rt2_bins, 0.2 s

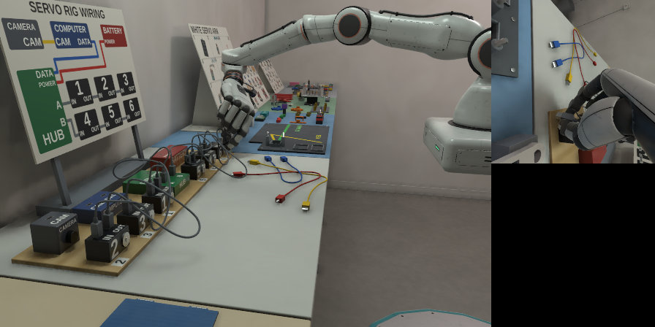R 757 -64 46, 37 38 -85, -72 70 0, 0, tips 34 60 174, 31 89 178, 8 53 98, -14 52 85, -30 52 79. Base. Camera 408 1161 344, 22 -94 -28, -97 -23 1

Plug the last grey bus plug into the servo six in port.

0 128 128 128 128 128 128 255 128 128 128 128 128 128 128 128 128 128 128 128 128 128 128 128 128 128
